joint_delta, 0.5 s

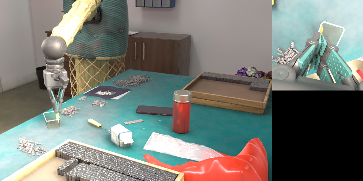R joints 111 25 -48 59 -140 61 -40, 720 -863 69, -1 -4 -100, -39 -92 4, 0. Torso joints 555. Camera 1656 -1423 495, -64 69 -32, 73 68 0

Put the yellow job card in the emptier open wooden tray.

R574457488561486479444499
